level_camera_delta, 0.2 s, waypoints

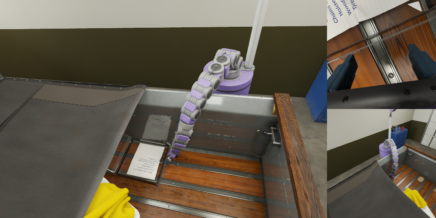R -90 1255 743, -32 94 12, 49 5 87, 94. Base. Camera 1309, -8 71 70, 99 11 0

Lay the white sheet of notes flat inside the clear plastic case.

R493501503500500500500 B500500500
